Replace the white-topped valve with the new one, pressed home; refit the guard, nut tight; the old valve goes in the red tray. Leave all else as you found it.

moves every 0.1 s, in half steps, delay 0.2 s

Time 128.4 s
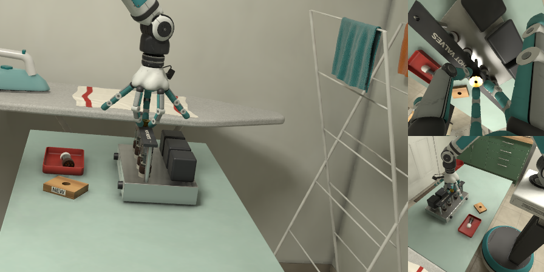C517 R474609626500600500512500401033t500475646i613463629m514520646r486520647l387463629e409482581

R498498496500394500500
R499498498500394500500
R497498499500396500500
R497498499500396500500
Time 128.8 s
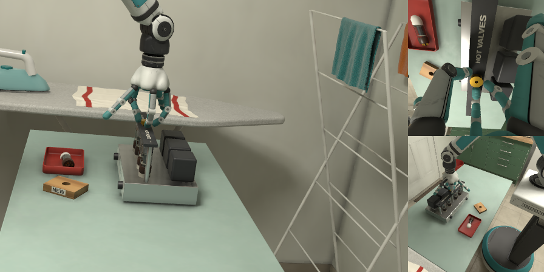C517 R474610626500600500585500447033t500475646i613463629m514520646r486520647l387463629e409482581

R498498496500394500500
R498496496501394502500
R499496498501396502500
R499498498500396500500
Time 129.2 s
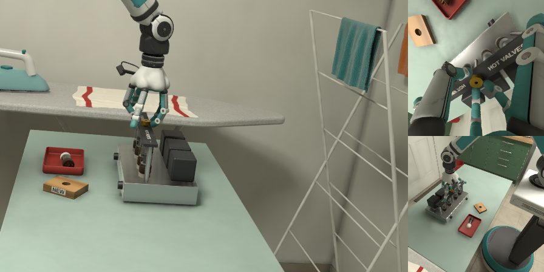C517 R474610626500600500597500523033t500475646i613463629m514520646r486520647l387463629e409482581

R497500499502396499500
R497498499502396499500
R498496496500394500500
R498498496499394498500
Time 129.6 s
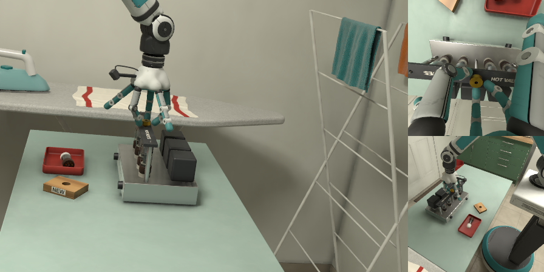C517 R474610626500600500553500585033t500475646i613463629m514520646r486520647l387463629e409482581

R499498498500396500500
R497498499500396500500
R498498496500394500500
R498498496500394500500
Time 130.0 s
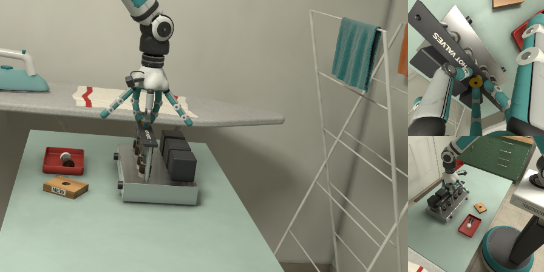C517 R474609626500600500477500597033t500475646i613463629m514520646r486520647l387463629e409482581

R499496498502396499500
R497498499502396499500
R497498497500396500500
R497498497500394500500
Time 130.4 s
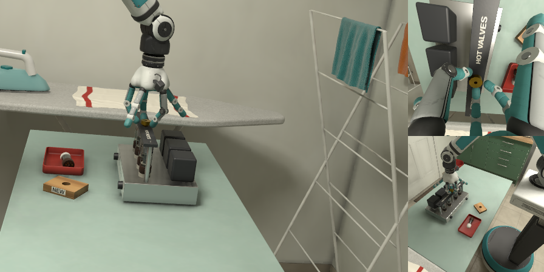C517 R474609626500600500415500552033t500475646i613463629m514520646r486520647l387463629e409482581

R499498498500398500500
R499498498500430500500
R499498498502472499500
hold
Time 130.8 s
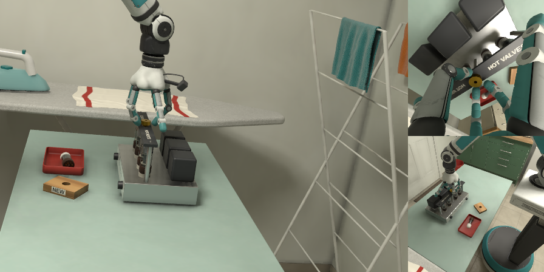C517 R474610626500600500403500477033t500475646i613463629m514520646r486520647l387463629e409482581

hold
Rr500499500
Rt500504500m498497500r503496500
Rm498496500
Rt500504500m498496500r503496500
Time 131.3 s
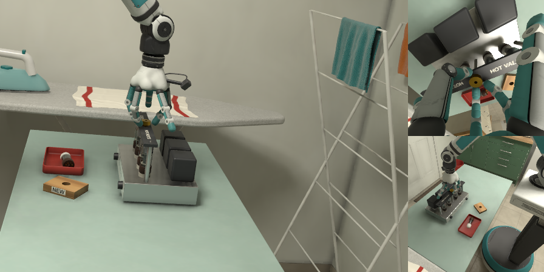C517 R474610626500600500406500465033t500475646i613463629m514520646r486520647l387463629e409482581

Rt500504500m498496500r503496500
Rt500504500m497496500r503496500
Rt500501500m499500500r501499499
Rt500504497i499500501m497497497r503496497l501501501
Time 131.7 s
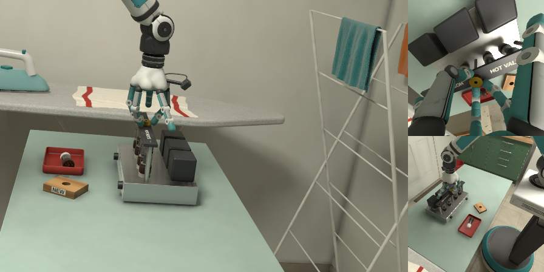C517 R474610626500600500406500465025t500479646i613463629m512517646r488516647l387463629e409482581

Rt500509495i496501504m495494496r505493495l504502504
Rt500511494i493502506m495492495r506491495l507502506
R497496497500502500500t500510495i493503506
R498496496500534500500i494502505l506502505
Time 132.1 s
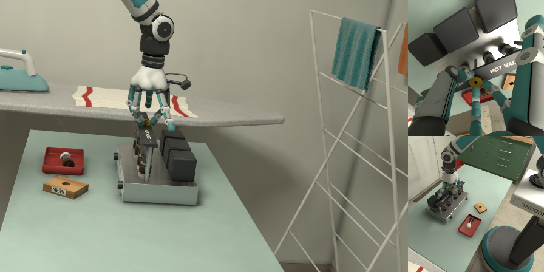C517 R474610626500600500406500465022t500481646i610464632m511516646r489515647l389464631e409482581

R498496496500576500500i494502505l506502505
R498496496500600500500i494502504l506502505
R498496496500606500500
R498496496500606500500
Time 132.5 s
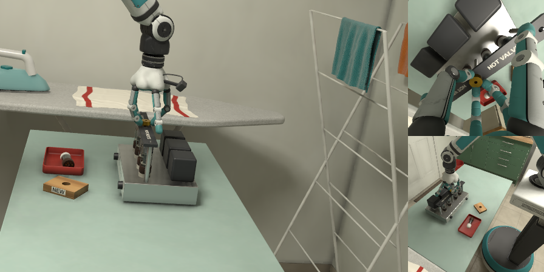C517 R474610626500600500400500501021t500481646i603466638m511515646r490514647l397466638e409482581

R498496496500606500500i496502503m495493496
R498498496498606501500i494502503r506492495
R497498497498604501500
R497496497500604500500
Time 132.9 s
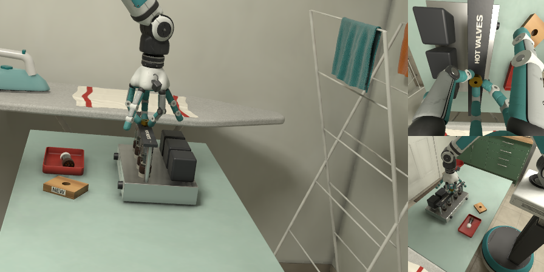C517 R474610626500600500431500572022t500481646i598469641m511515646r489515647l400467640e409482581

R497496497500606500500i496501502
R498498496500606500500
R497498497500604500500
R497496497500604500500
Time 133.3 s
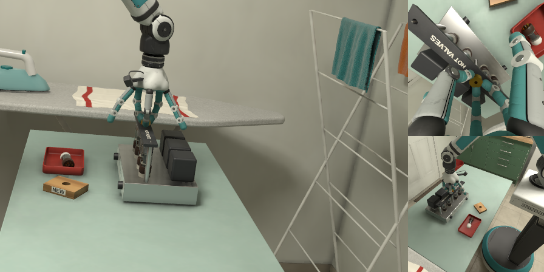C517 R474610626500600500493500600022t500481646i592470644m511516646r490515647l400467640e409482581

R497496497500606500500
R497498497500606500500
R497498497500606500500
R497496497501606502500
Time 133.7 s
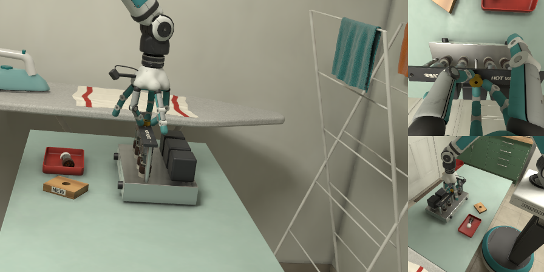C517 R474610626500600500573500569022t500481646i590471645m512516646r490515647l400467640e409482581

R497496497501604502500
R497498497500604500500r504491494
R497498497500606500500
R497496497500606500500
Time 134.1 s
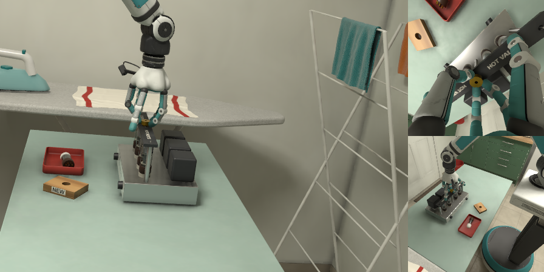C517 R474610626500600500600500497021t500481646i590471645m512515646r490515647l400467640e409482581

R497496499500606500500
R497496499500604500500
R497496497500604500500
R497496497500606500500
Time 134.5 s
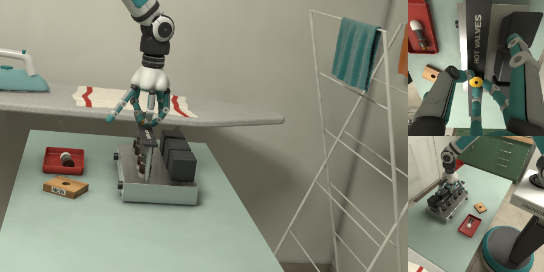C517 R474610626499600500568500427021t500481646i590471645m512515646r490515646l400467640e409482581

R499496498500606500500
R499496498500606500500m494492495r504491496
R498496496499604498500
R497496497499604498500
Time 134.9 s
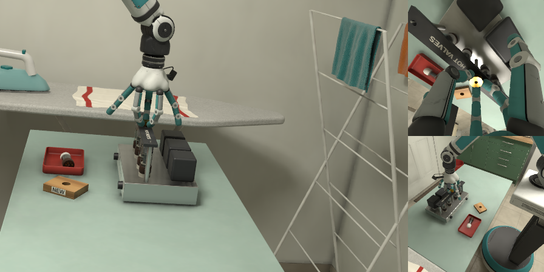C517 R474610626499600500496500400021t500481646i590471645m512515646r490515646l400467640e409482581

R497496499500586500500
R499496498500544500500
R498496496500512500500
hold
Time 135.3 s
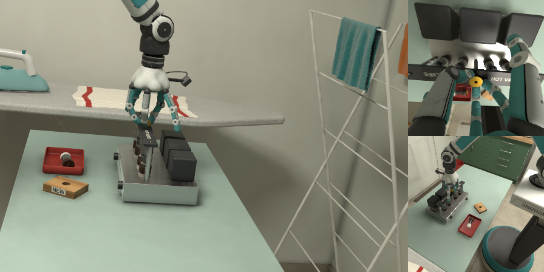C517 R474610626500600500435500424021t500481646i590471645m511515646r490514646l400467640e409482581

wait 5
Rt500506498m497496498r503496498
Rt500501500m500499500r500499500
Rt500499500m500501500r500501500
hold
Rt500500499m501501499r499501499
Rt500499499
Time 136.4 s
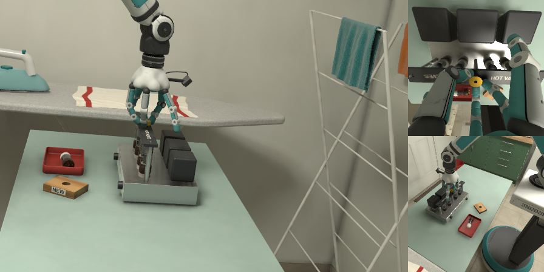C517 R474610626500600500434500425023t500480647i590471645m512516646r489515647l400467640e409482581

Rt500497499m502503500r498503500
Rt500497499m502502500
Rt500498500i505498497r498503500l497499498
Ri513496492m501501501r498502500l493498495
R497498499500480500500t500500501i515495491m501501501r499502500
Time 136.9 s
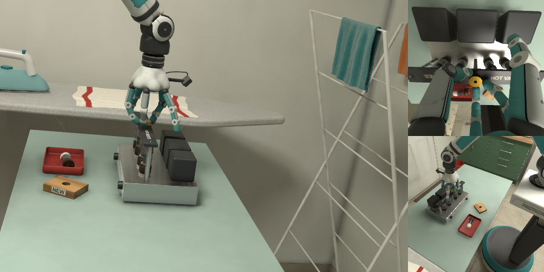C517 R474610626500600500433500425030t500476646i590471645m514518646r487518647l400467640e409482581

R497496499500440500500i515495490
R499496498500408500500i511497492m500501500l496499497
R499498498502396499500i507498494l496499497
R498498496502394499500i504499496l496499497
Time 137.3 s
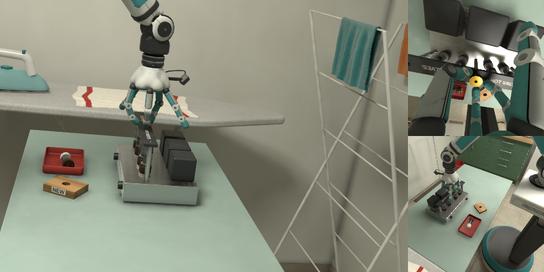C517 R474609626500600500458499409033t500475647i607465635m514519647r486520647l395466636e409482581

R498498496500394500500l496498496
R498498496500396500500i503499497l496498496
R497498499500396500500l496499496
R497498499500396500500
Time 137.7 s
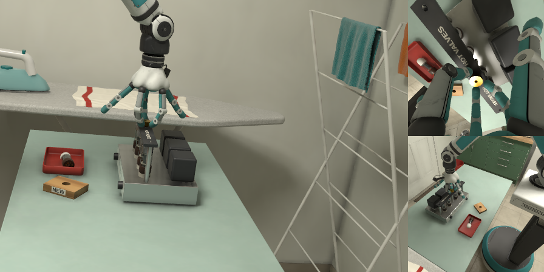C517 R474610626500600500535500406033t500475647i609465632m514520647r486520647l390464632e409482581

R499498498500394500500
R498498496500394500500
R498498496500396500500
R497498499500396500500
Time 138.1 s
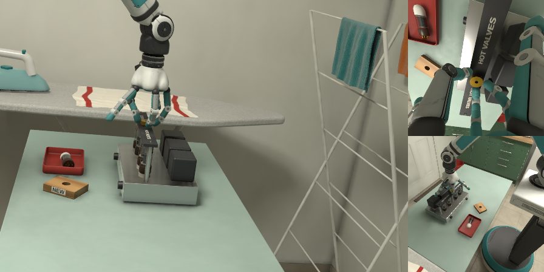C517 R474610626500600500591500459033t500475647i611464631m514520647r486520647l387464629e409482581

R497498499500394500500
R499496498500394500500
R498496496500396500500
R498498496500396500500
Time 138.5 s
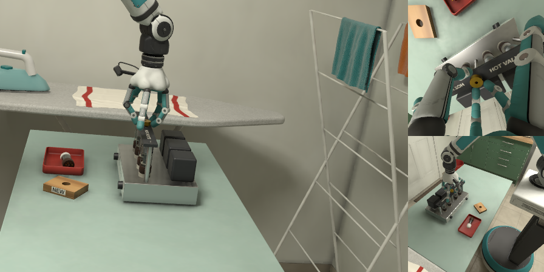C517 R474610626500600500593500536033t500475647i611464631m514520647r486520647l387464629e409482581

R499498498500396500500
R499498498500396500500
R497498499500394500500
R497498497500394500500
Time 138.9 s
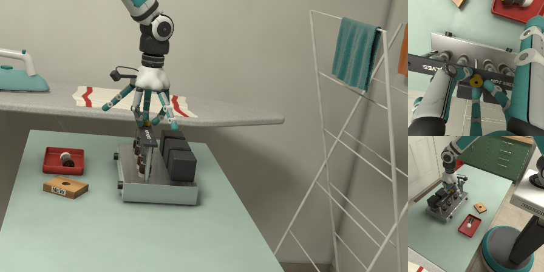C517 R474610626500600500549500587033t500475647i611464631m514520647r486520647l387464629e409482581

R497498497500396500500
R499498498500396500500
R499498498500394500500
R499498498500394500500
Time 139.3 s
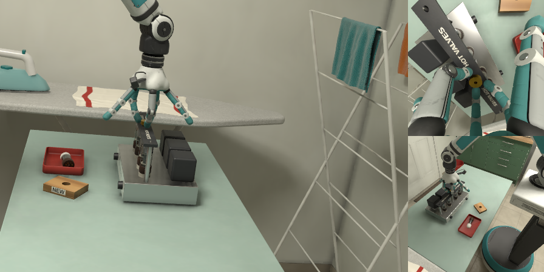C517 R474610626500600500464500593033t500475647i611464631m514520647r486520647l387464629e409482581

R497498497500396500500
R497498497502396499500
R499496498502394499500
R499496498500394500500
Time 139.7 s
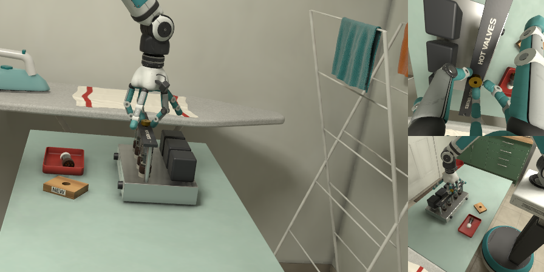C517 R474610626500600500408500540033t500475647i611464631m514520647r486520647l387464629e409482581

R498498496500402500500
R497498497500440500500
R499498498500478500500
R499498498
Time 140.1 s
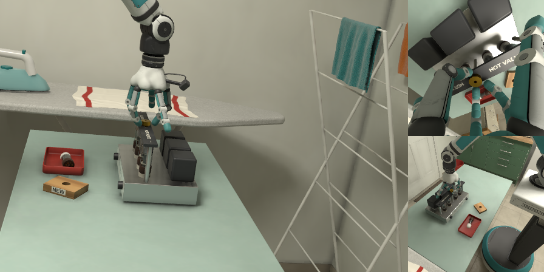C517 R474610626500600500405500468033t500475647i611464631m514520647r486520647l387464629e409482581

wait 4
R497498499
hold
hold
hold
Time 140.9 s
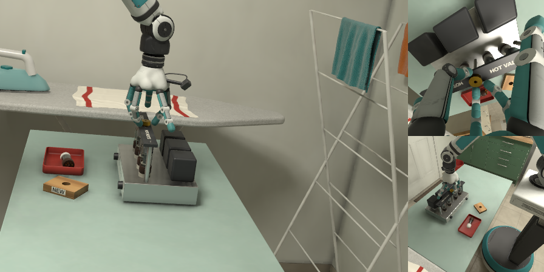C517 R474610626500600500406499465033t500475647i611464631m514520647r486520647l387464629e409482581

Rt500504500i502499498m498497500r502497500
Rt500505500m497496500r503496500
Rt500505500m497496500r503496500
Rt500505500m497496500r503496500
Rt500500499m497496500r503496500
Rt500500499m497496500r502498500
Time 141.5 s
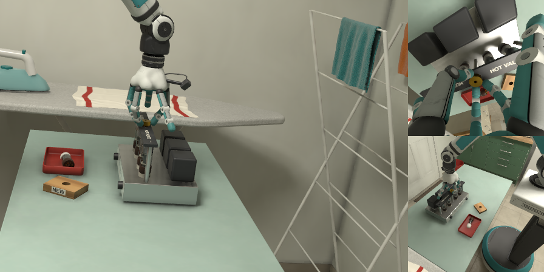C517 R474610626500600500406499465025t500480647i612463630m512517647r488517647l387464629e409482581

Rt500506498i499500500m498497498r502497498l501500501
Rt500511496i497501503m497495496r504495496l504501504
Rt500514493i494502505m495493494r506492494l506501505
Ri494502505m494492495l506502505
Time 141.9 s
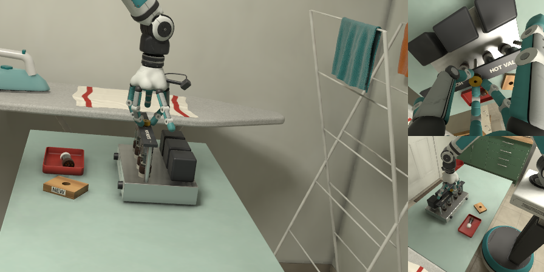C517 R474610626499600500406499465022t500480647i611464631m511515647r489515647l387464629e409482581

R498498496500524500500t500511494i493502505l506502505
R497498497500566500500i494502505l506502505
R497498497500596500500i494502504l506502505
R498498496500604500500i494502504l506502504
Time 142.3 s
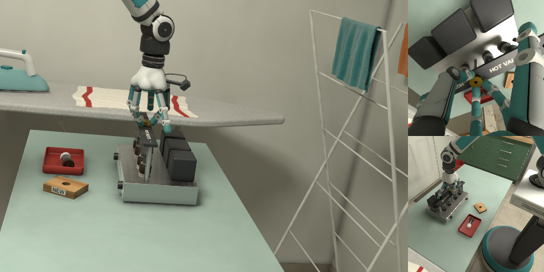C517 R474610626499600500403499478020t500482646i603466637m511515646r490515646l394466635e409482581

R498498496500604500500i497501502m494493495l505502504
R497498497499606498500i496502502l504501503
R497498497500606500500
R498498496500604500500i497501502l499499499
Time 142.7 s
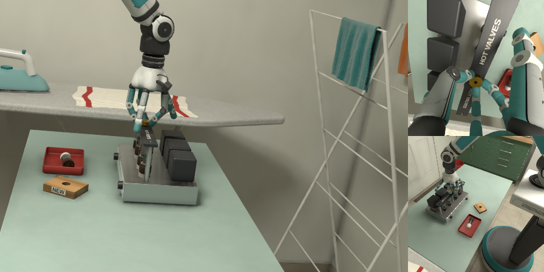C517 R474610626500600500415500552020t500482646i598468641m511514646r489515646l401468640e409482581

R498498496500604500500i496501502
R497498497500606500500
R497498497500606500500
R497498497500606500500i498501501
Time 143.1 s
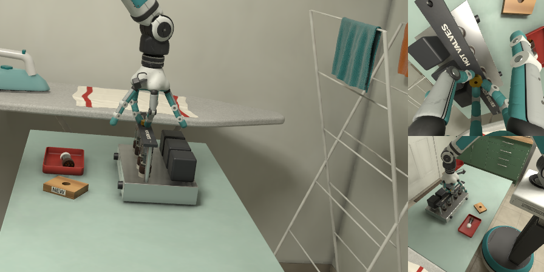C517 R474610626500600500477500597021t500482646i593470644m511515646r489515646l403468642e409482581

R497498497500606500500
R497498497500604500500
R497498497500604500500
R497498497500606500500
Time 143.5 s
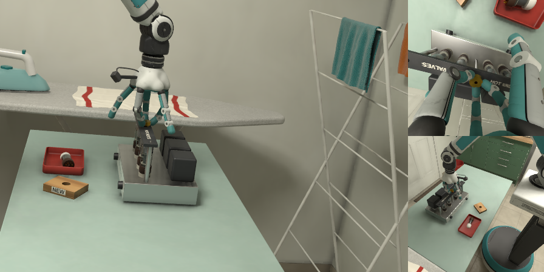C517 R474610626500600500553500585021t500482646i591471645m511515646r489515646l403468642e409482581

R497498497501606502500
R497498497501604502500
R497498497500604500500
R497498499500606500500
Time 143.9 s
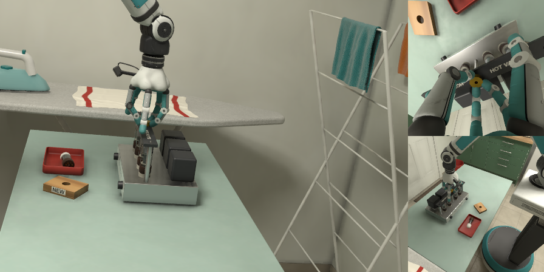C517 R474610626500600500598500522021t500482646i590471645m511515646r490516646l403468642e409482581

R497498499500606500500t500510495i499500500m492492494
R497498497500606500500
R497498497500606500500
R498498496500604500500
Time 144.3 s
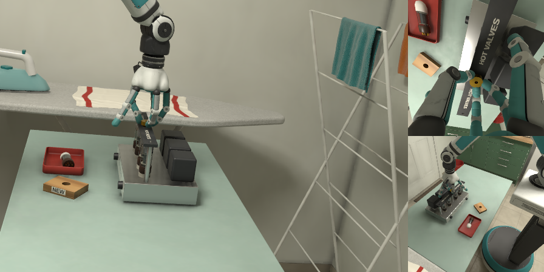C517 R474610626500600500589500455021t500482646i590471645m511515646r490516646l403468642e409482581

R498498496500604500500
R497498497500606500500
R497496497500606500500
R497496497499604498500
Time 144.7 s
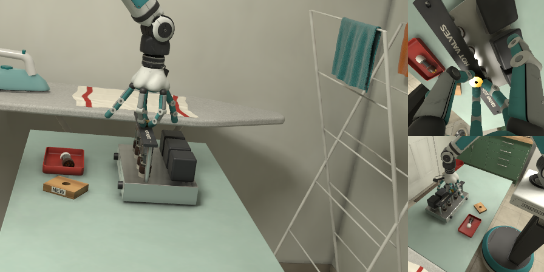C517 R474610626499600500522500402021t500482646i589471645m511515646r490515646l403468642e409482581

R497498497499604498500
R497498497500596500500
R498498496500558500500
R498498496500520500500
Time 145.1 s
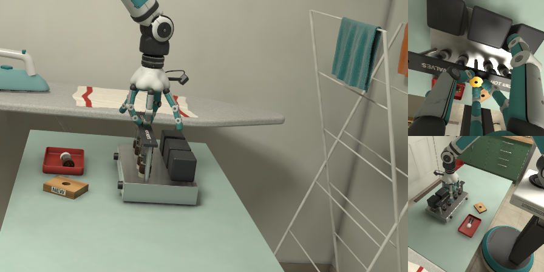C517 R474610626500600500447500415021t500482647i589471645m511515646r490515646l403468642e409482581

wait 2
Rt500507496m495495497r503494497l498500499
Rt500502499m499498499r501498499l499500500
Rt500499500m500501500r500501500
Rm500501500r500501500
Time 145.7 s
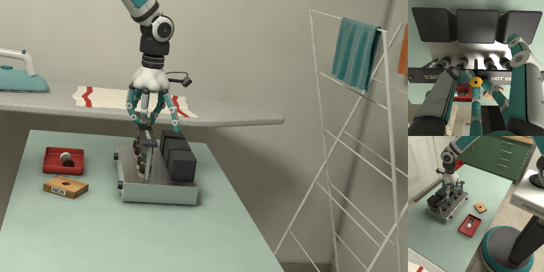C517 R474610626500600500433500426021t500481647i589471645m511515646r489515646l403468642e409482581

Rm500501500r500501500l501500500
Rt500500499m501501500r499501500l501500501
Rt500497500i502500499m502503500r498503500l499499499
Rt500495500m502503500r498504500
Rt500496500r498502500l499500500
Ri510496494r499501500l493498495
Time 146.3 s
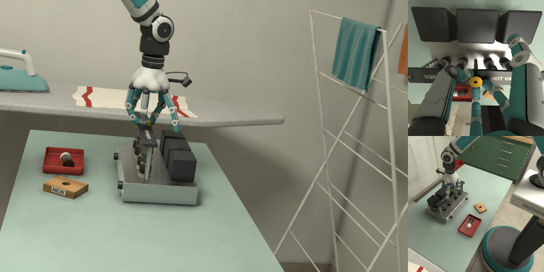C517 R474610626500600500433500425027t500478647i590471645m513517646r488517646l403468642e409482581

R497496499500490500500i516494490m501501500r499501500l489497492
R497496499500452500500i515495490
R499498498500414500500i512496491l492498493
R499498498500398500500i508498494l495498495
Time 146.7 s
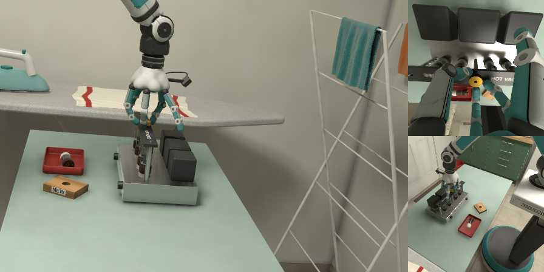C517 R474610626500600500439500421032t500475647i602467638m514519646r486519646l395466636e409482581

R499498498502396499500i505498496
R499498498502394499500i502499498m500501500
R498498496500394500500
R497498497500396500500
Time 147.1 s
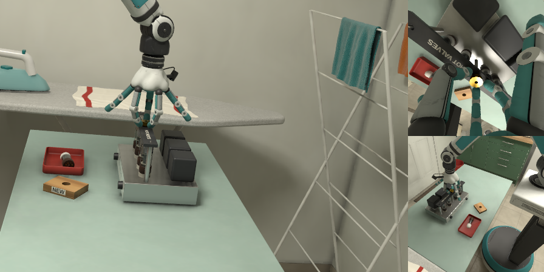C517 R474610626500600500510500401033t500475647i612464630m514519646r486520646l392465633e409482581

R497498499500396500500i503499497
R499496498500396500500
R499498498500394500500
R498498496500394500500
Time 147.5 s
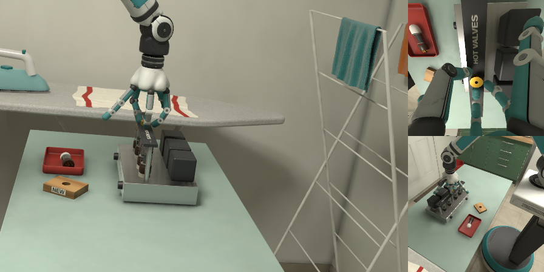C517 R474610626500600500578500437034t500475647i611464631m514520646r486520646l392464633e409482581

R497498497500396500500
R497496499500396500500
R499498498500394500500
R499498498500394500500
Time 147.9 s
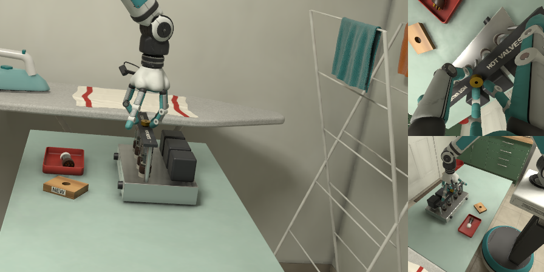C517 R474610626500600500599500511034t500475647i612463630m514520646r486520646l392464633e409482581

R498498496500396500500
R497498497500396500500
R499498498500396500500
R499498498500394500500
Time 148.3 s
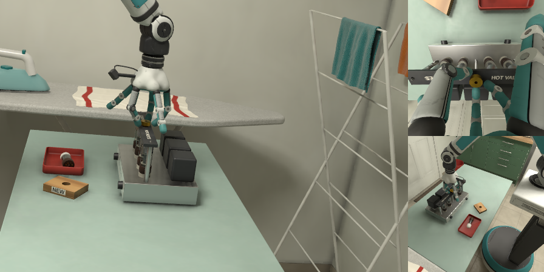C517 R474610626500600500562500578034t500475647i612463630m514520646r486520646l392464633e409482581

R499498498500394500500
R497498497500396500500
R497498497500396500500
R497496497500394500500
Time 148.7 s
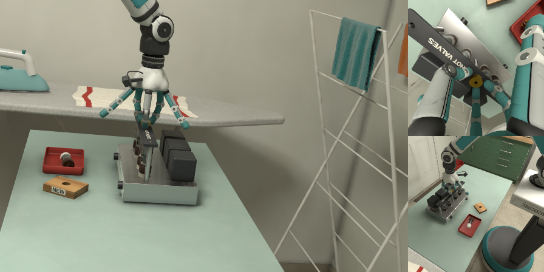C517 R474610626500600500488500599034t500475647i612463630m514520646r486520646l392464633e409482581

R499496498500394500500
R499498498502396499500
R499500498502396499500
R498498496500396500500
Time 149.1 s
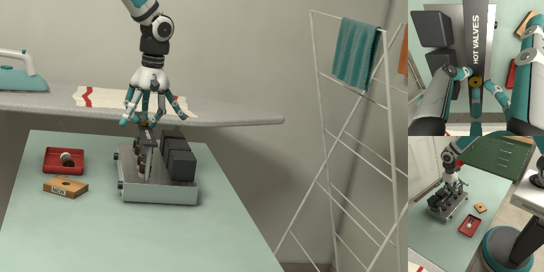C517 R474610626500600500421500561034t500475647i612463630m514520646r486520646l392464633e409482581

R498496496500394500500
R497498499500396500500
R497498499500426500500
R499498498500468500500
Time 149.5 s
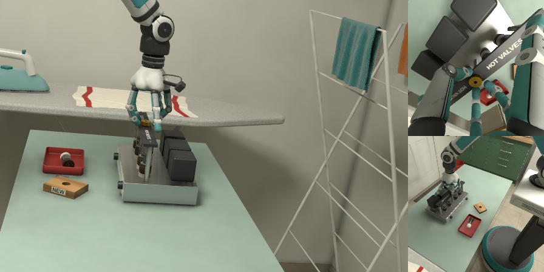C517 R474610626499600500401499487034t500475647i612463630m514520646r486520646l392464633e409482581

hold
hold
Rt500501500i501500499l495499496
Rt500504500m498497500r502497500
Rt500505500r502496500
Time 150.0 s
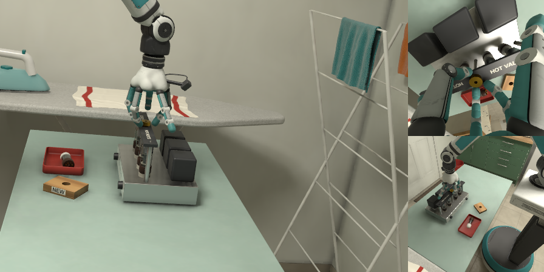C517 R474610626499600500407499464034t500475647i612463630m514520646r486520646l392464633e409482581

Rt500505500m498496500r502496500
Rt500505500m498496500r503496500
R497498497t500500499m497496500r503496500
Rt500500499m497496500r500500499
